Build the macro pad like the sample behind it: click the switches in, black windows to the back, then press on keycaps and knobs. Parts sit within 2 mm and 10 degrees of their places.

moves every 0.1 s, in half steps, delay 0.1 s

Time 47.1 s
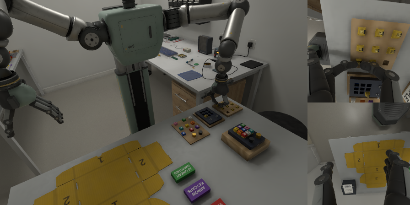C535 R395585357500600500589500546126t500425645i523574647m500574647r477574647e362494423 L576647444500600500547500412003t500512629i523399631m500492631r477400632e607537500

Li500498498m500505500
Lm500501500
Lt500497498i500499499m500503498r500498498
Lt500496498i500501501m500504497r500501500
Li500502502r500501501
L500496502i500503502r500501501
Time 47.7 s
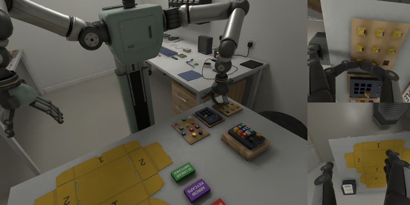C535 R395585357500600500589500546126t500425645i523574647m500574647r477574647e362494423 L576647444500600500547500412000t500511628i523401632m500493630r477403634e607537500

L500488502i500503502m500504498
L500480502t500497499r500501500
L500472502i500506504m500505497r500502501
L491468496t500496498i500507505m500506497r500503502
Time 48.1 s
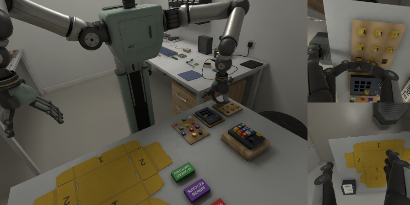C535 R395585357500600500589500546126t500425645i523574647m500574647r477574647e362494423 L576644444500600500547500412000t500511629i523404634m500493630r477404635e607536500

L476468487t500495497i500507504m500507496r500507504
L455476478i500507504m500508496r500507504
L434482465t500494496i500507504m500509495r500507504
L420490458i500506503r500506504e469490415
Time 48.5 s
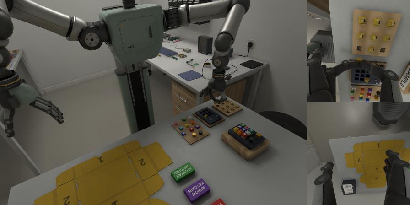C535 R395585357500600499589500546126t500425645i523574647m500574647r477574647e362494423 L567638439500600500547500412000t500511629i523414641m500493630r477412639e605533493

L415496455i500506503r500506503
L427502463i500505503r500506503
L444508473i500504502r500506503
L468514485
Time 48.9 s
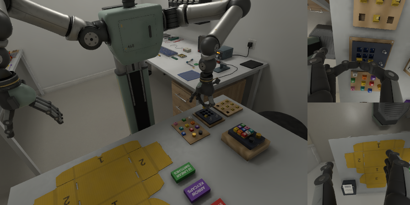C535 R394585357500600500589500546126t500425645i523574647m500574647r477574647e362494423 L552638431500600500547500412000t500511629i523420644m500493630r477418643e599533480

L489520497
L500522502
L503514503
L500506502
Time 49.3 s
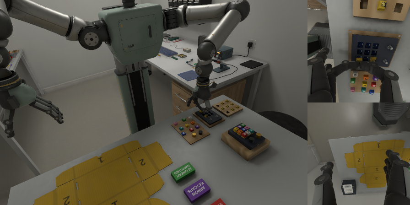C535 R395585357500600499589500546126t500425645i523574647m500574647r477574647e362494423 L550643430500600500547500412000t500511629i523422645m500493630r477422645e596536475

hold
hold
hold
hold
L502502501500502500500
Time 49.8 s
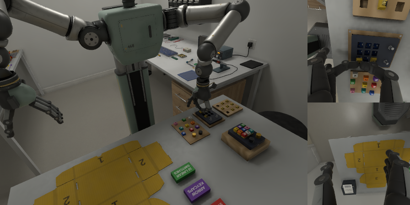C535 R394585357500600500589500546126t500425645i523574647m500574647r477574647e362494423 L550643430500600500547500412000t500511629i523422645m500493630r477422645e596536475

L502506501
L500508502
L500508502
L501506504
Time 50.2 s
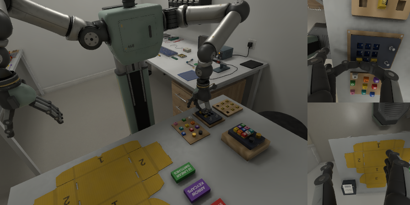C535 R395585357500600500589500546126t500425645i523574647m500574647r477574647e362494423 L550645430500600500546500411000t500510629i523422645m500493630r477422645e596537475

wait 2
Lt500497498m500505497
Lt500500501m500501500
L500494502t500501500m500499500
L500484502
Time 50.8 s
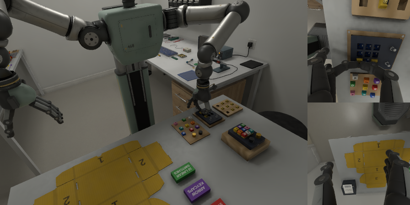C535 R395585357500600500589500546126t500425645i523574647m500574647r477574647e362494423 L550645430500600500546500411000t500510629i523422645m500493630r477422645e596537475

L511478503t500501500
L527482510i500489494m500498500r500488494
L553486516i500486492r500483491e520486538
L579492519i500483490r500484490e526488553
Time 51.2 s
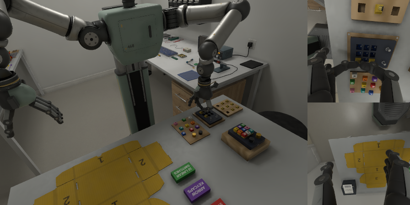C535 R394585357500600500589500546126t500425645i523574647m500574647r477574647e362494423 L552642430500600500546500411002t500511629i523419643m500492630r477419644e598536477

L592498522i500486491r500489492e528494561
L597502523i500490493m500499501r500492493
L586506522i500495495r500494495
L562514518
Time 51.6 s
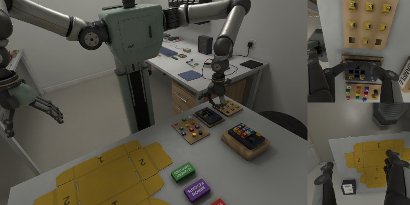C535 R395585357500600499589500546126t500425645i523574647m500574647r477574647e362494423 L571641434500600500546500411003t500511629i523400632m500490630r477401633e604534491

L537514509i500498498r500498498
L516512504
L502508501
L499504502
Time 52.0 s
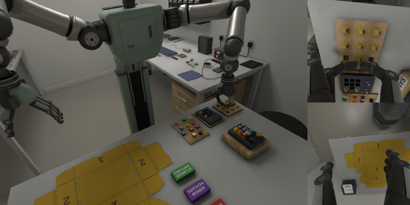C535 R395585357500600500589500546126t500425645i523574647m500574647r477574647e362494423 L580644436500600500546500411004t500511629i523400632m500490631r477398630e606536495

hold
Li500497497
hold
L500504502500498500500
L499514502
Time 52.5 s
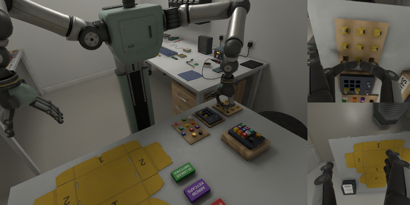C535 R395585357500600500589500546126t500425645i523574647m500574647r477574647e362494423 L580645437500600500546500411004t500511629i523400631m500490631r477398629e606536495

L499516502
hold
hold
hold
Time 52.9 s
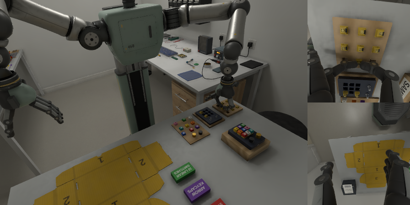C535 R395585357500600500589500546126t500425645i523574647m500574647r477574647e362494423 L580647437500600500547500412004t500511629i523400631m500490631r477398629e606537495

hold
hold
L498502500
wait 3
Lt500497500i500498498m500503500
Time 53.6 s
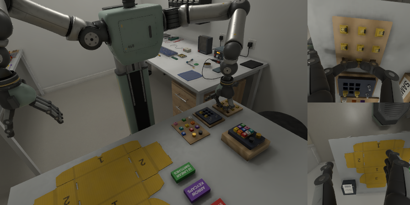C535 R395585357500600500589500546126t500425645i523574647m500574647r477574647e362494423 L580647436500600500547500412001t500510628i523400632m500491630r477398629e606537494

Lt500496500m500505500
hold
Lt500500499m500501500
Lt500498498i500499499m500505497r500503503
Li500501500r500505504
L500498502i500501501r500506505
L500490502t500497499i500501500r500506505
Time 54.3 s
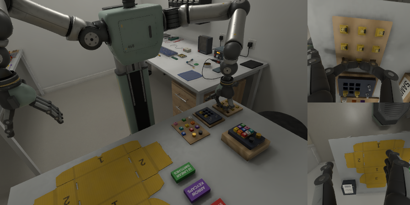C535 R395585357500600500589500546126t500425645i523574647m500574647r477574647e362494423 L580647436500600500547500412000t500510628i523403634m500492630r477401632e606537494

L500480502r500506504
L500472502t500496498i500501500m500505497r500506504
L492468500i500507504m500506497r500505504
L475468492t500495497i500506504m500507496r500506504
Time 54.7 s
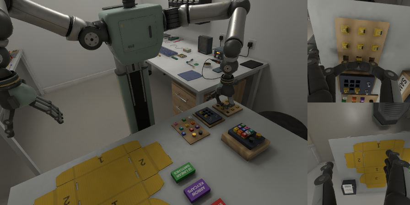C535 R395585357500600500589500546126t500425645i523574647m500574647r477574647e362494423 L580643436500600500547500412000t500510629i523405635m500492630r477408637e606535496

L452474483i500505504m500508496e487484466
L427482473t500494497i500505503m500509495e478484444
L416490467t500494496i500507504m500510494r500504502
L411496466i500507504r500505503
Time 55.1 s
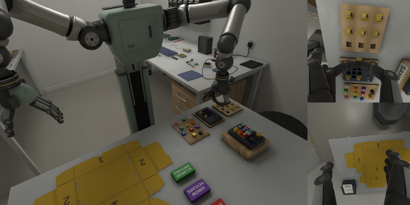C535 R395585357500600499589500546126t500425645i523574647m500574647r477574647e362494423 L570638433500600500547500412000t500510629i523411639m500492630r477414641e603532489

L423502472i500506503r500506503
L442508482i500506503
L464514488
L487522497i500503502r500503501
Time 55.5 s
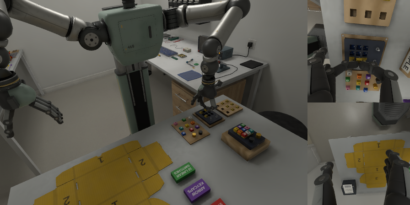C535 R394585357500600500589500546126t500425645i523574647m500574647r477574647e362494423 L553639426500600500547500412000t500510629i523420644m500492630r477420644e596534474

L499520502
L503514503
L502506501
hold
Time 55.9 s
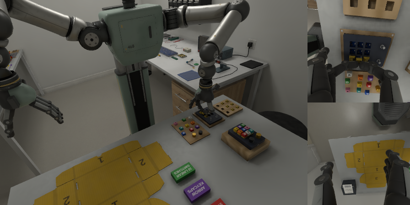C535 R395585357500600500589500546126t500425645i523574647m500574647r477574647e362494423 L552643426500600500547500412000t500510629i523422645m500492630r477422645e595536474

hold
L501500504
L501502504500502500500
L500506502
L500508502
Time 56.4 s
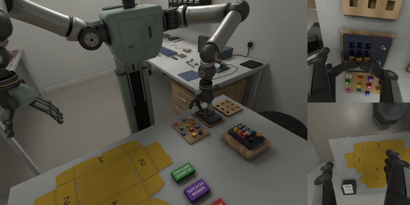C535 R395585357500600500589500546126t500425645i523574647m500574647r477574647e362494423 L552644426500600500547500412000t500510629i523422645m500492630r477422645e596537474

L500506502
hold
hold
hold
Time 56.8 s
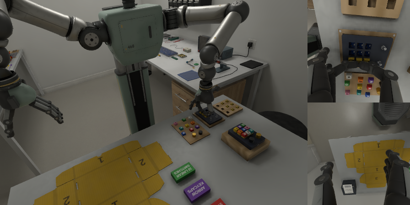C535 R395585357500600500589500546126t500425645i523574647m500574647r477574647e362494423 L552645426500600500546500411000t500510629i523422645m500492630r477422645e595537473

Lt500497498m500505497
Lt500500501m500501500
L501496504t500501500m500499500
L501486504
L509480504t500502500m500498500
L524482506t500501500i500488494r500488494e508484515
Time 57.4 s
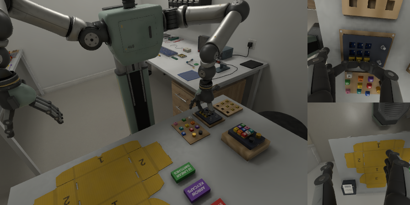C535 R395585357500600500589500546126t500425645i523574647m500574647r477574647e362494423 L552643426500600500546500411001t500510629i523422645m500492630r477422645e596537474

L548488511t500501500i500482489r500486492e518486531
L574492515i500483489r500486492e526492547
L592496520i500487490r500487491e529494557
L605498523i500492493r500490493
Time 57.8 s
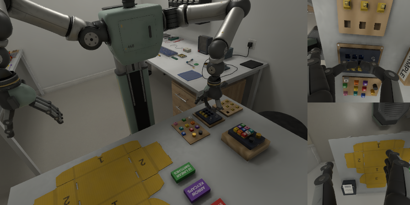C535 R394585357500600500589500546126t500425645i523574647m500574647r477574647e362494423 L564641428500600500546500411003t500511629i523405635m500490631r477408637e599534480

L604502521i500495496r500492494
L598506521
L581508517i500498499r500498498
L559512512
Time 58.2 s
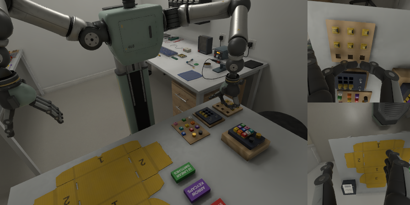C535 R395585357500600499589500546126t500425645i523574647m500574647r477574647e362494423 L586642432499600500546501411004t500511629i523398629m500490631r477398630e605534493

L533514508r500499499
L511512503i500499499r500497497
L502508501
hold
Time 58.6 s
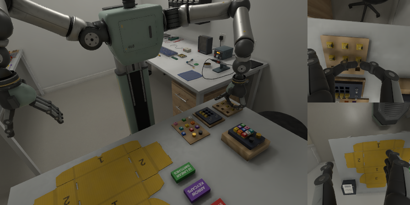C535 R395585357500600500589500546126t500425645i523574647m500574647r477574647e362494423 L592645433500600500546501411004t500511629i523399630m500490631r477399631e606536496

hold
L499498502
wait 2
L499508502
L499516502500498500500
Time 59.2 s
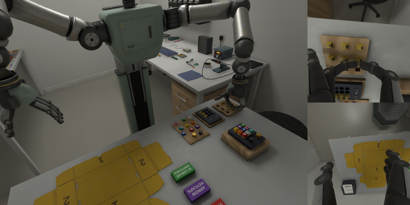C535 R395585357500600500589500546126t500425645i523574647m500574647r477574647e362494423 L592646433500600500546500411004t500511629i523399630m500490631r477399631e606536495

L500512502
L500504502
hold
hold
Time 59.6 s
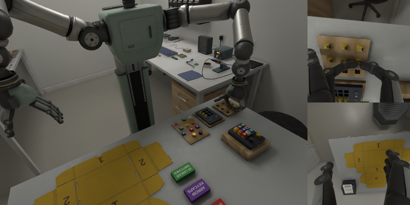C535 R395585357500600500589500546126t500425645i523574647m500574647r477574647e362494423 L592647433500600500547500412003t500511629i523399630m500490630r477399631e606537495

hold
Lt500497500i500499499m500503500r500498498
Lt500496500m500504500
Lm500504500
Lt500500499m500502499r500498498
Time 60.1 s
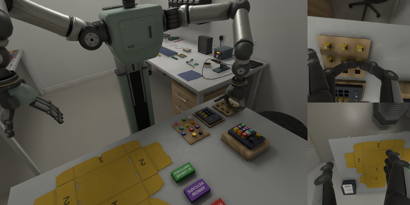C535 R395585357500600500589500546126t500425645i523574647m500574647r477574647e362494423 L592647433500600500547500412000t500510629i523399631m500492631r477400631e606537495

Lt500498498i500501500m500505497r500500499
Li500502502r500501501
L500496502i500502502r500502501
L500490502t500497499i500501501r500501501e500490500
L500480502e500486502
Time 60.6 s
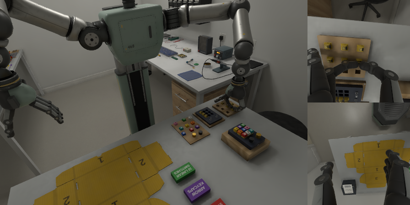C535 R395585357500600500589500546126t500425645i523574647m500574647r477574647e362494423 L592647433500600501547501412000t500510628i523403634m500492630r477403634e606537495

L500472502t500496498i500502502m500506497r500504503e498482500
L492470500i500503502r500503502e498484499
L479472497t500495497i500503503m500508496r500503502
L460476489i500504503m500508495r500505503
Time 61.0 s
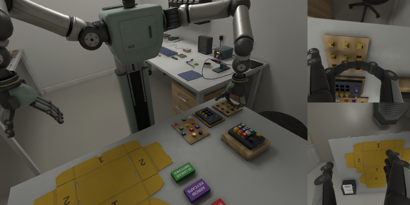C535 R395585357500600500589500546126t500425645i523574647m500574647r477574647e362494423 L591641433500600500547500412000t500510629i523405636m500492630r477406636e606533495

L440482484t500494497i500505503m500509495r500507504
L423486480t500493496m500510494r500507504
L414492478r500507504
L410496477i500498499r500507504
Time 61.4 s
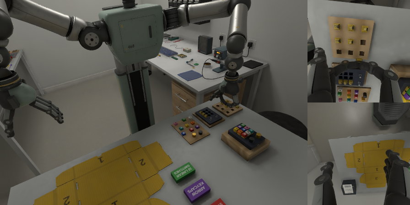C535 R395585357500600499589500546126t500425645i523574647m500574647r477574647e362494423 L577638429500600500547500412000t500510629i523414642m500492630r477413640e602532487

L417502480r500507504e473498443
L432504484
L452506489
L474512494
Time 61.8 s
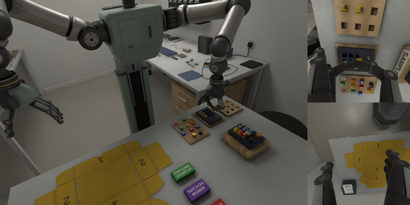C535 R395585357500600500589500546126t500425645i523574647m500574647r477574647e362494423 L562638425500600501547500412000t500510629i523412641m500492631r477420644e598532479

L489522499
L499522502
L501514504
L501506504
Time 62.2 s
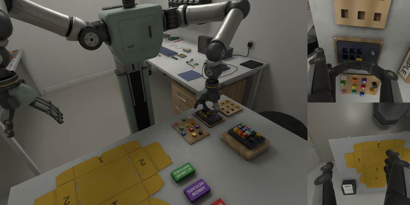C535 R395585357500600500589500546126t500425645i523574647m500574647r477574647e362494423 L558643424500600501547500412000t500510629i523411640m500492631r477421645e597535476

hold
hold
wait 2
L502500501
L502500501498502500500
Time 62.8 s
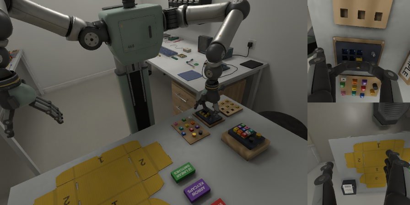C535 R395585357500600500589500546126t500425645i523574647m500574647r477574647e362494423 L558643424500600500547500412000t500510629i523411640m500492631r477421645e597535476

L502502501
hold
L500506502
L500508502
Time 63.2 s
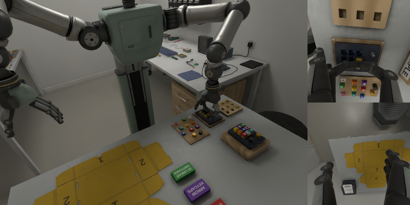C535 R395585357500600500589500546126t500425645i523574647m500574647r477574647e362494423 L559644424500600500546500411000t500510629i523411640m500492631r477421645e597536476

L500506502
hold
hold
Lt500495497m500508496r500501500
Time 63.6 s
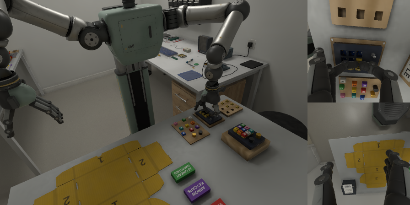C535 R395585357500600500589500546126t500425645i523574647m500574647r477574647e362494423 L559645424500600500546500411000t500510629i523411640m500492631r477421645e597536476

Lt500498499m500503499r500501500
Lt500501500m500499500r500499500
Lr500499500
Lt500502500
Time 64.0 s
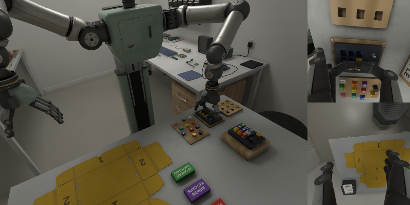C535 R395585357500600500589500546126t500425645i523574647m500574647r477574647e362494423 L559645424500600500546500411000t500510629i523411640m500492631r477421645e597537476

Lm500499500
L501498504m500499500
L501488504m500499500
L503480503i500495496r500491495
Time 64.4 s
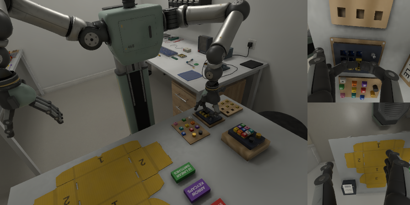C535 R395585357500600500589500546126t500425645i523574647m500574647r477574647e362494423 L559645424500600500546500411003t500511629i523411640m500491631r477421645e597536476

L509480512i500491493r500487492
L520486524i500493495r500486492
L537492540i500493495r500487491
L553494555i500490492r500489492
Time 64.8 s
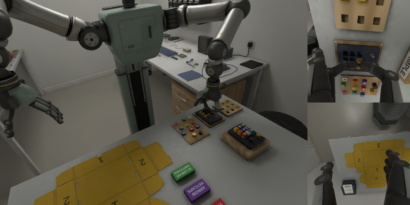C535 R394585357500600500589500546126t500425645i523574647m500574647r477574647e362494423 L562641427500600500546500411004t500512629i523406637m500490631r477407637e600534482

L563498565e528494569
L566500566i500496496r500495496
L561502563i500497497
L556506560i500497497
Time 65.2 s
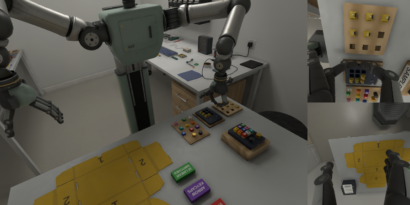C535 R395585357500600500589500546126t500425645i523574647m500574647r477574647e362494423 L573641438500600500546500411004t500512629i523400631m500490631r477399630e605534495

L545510547
L528514530
L514514515
L503510505i500496496
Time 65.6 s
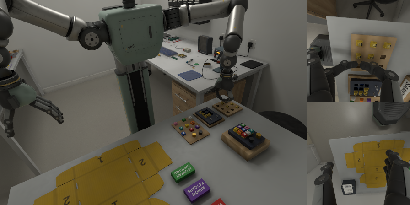C535 R395585357500600499589500546126t500425645i523574647m500574647r477574647e362494423 L583644448499600500546500411004t500512629i523400632m500490631r477398630e609536508

hold
L498502500
L498500500500498500500
hold
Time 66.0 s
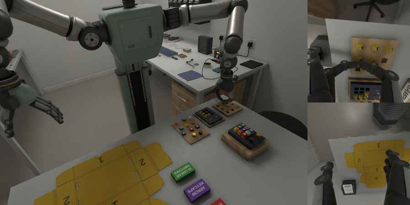C535 R395585357500600500589500546126t500425645i523574647m500574647r477574647e362494423 L584645448500600500546500411004t500512629i523400631m500490631r477398630e609536507

L500498502
L500500502
L501508504
L501516504
